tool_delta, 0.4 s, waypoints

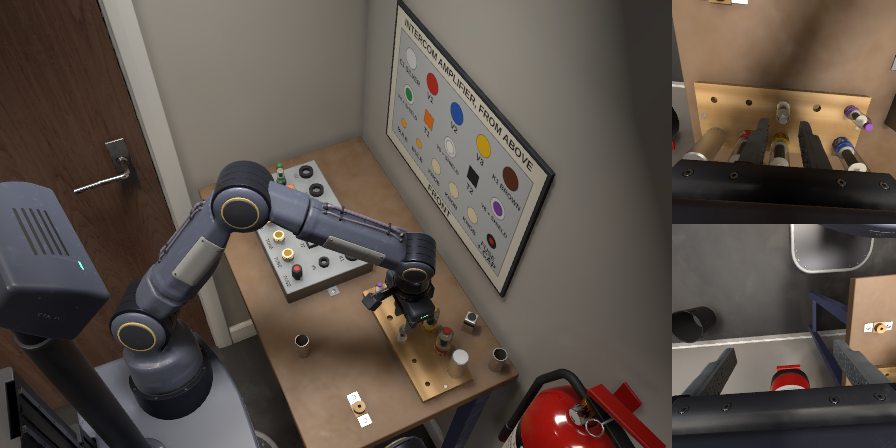R 87 1002 214, 0 100 1, -41 0 91, 110. L 137 1123 609, 0 100 1, -41 0 91, 33. Camera 1224, 0 80 60, 100 0 0

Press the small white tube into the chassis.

R500501500 L500499518500500500500
